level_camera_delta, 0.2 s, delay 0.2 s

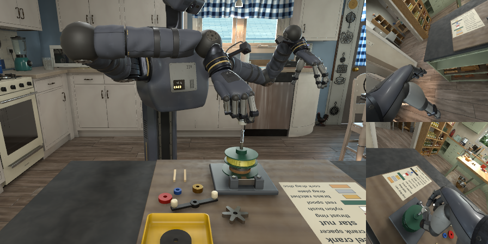R 148 177 596, 15 99 6, 37 0 -93, 8, tips 18 30 107, 19 61 109, 6 45 63, -10 43 56, -22 42 51. L 499 133 1004, 0 100 0, -51 0 86, 96, tips 15 12 123, 21 -106 124, 4 -106 125, -13 -107 122, -28 -104 102. Base. Camera 344, 0 28 96, 100 0 0

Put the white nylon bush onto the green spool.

R503505500500500499492t500505497i501492496m500499500r500499500l500500500 L499499500500500500500 B500500500
